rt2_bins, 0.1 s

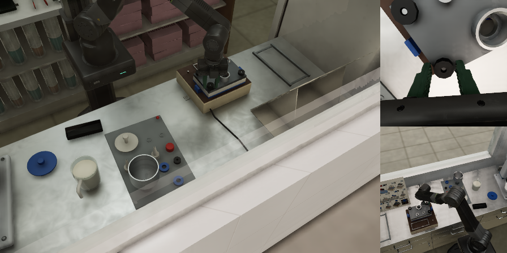R 533 293 131, 0 0 -100, 44 90 0, 35. Base. Camera 1285 -295 1099, -50 34 -80, 52 85 3

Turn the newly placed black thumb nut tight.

0 128 128 128 128 128 171 174 128 128 128
